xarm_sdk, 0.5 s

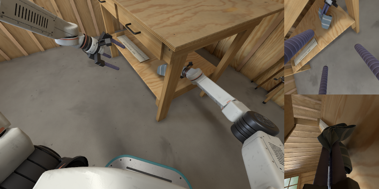R 895 2 419, 66 67 -34, 49 -73 -47, 10. L 623 295 635, 50 -50 -71, -86 -37 -35, 116. Camera 126 20 1048, 57 15 -80, 26 -97 0
right.set_servo_cartesian([895.3, 1.7, 419.5, -125.7, -54.4, -14.5])
right.set_gripper_position(75)
left.set_servo_cartesian([623.3, 294.9, 635.4, -153.7, -38.0, -83.9])
left.set_gripper_position(848)

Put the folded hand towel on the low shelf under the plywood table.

right.set_servo_cartesian([897.2, -21.7, 381.3, -131.5, -52.4, -10.1])
right.set_gripper_position(41)
left.set_servo_cartesian([623.3, 294.8, 635.5, -153.7, -38.0, -83.9])
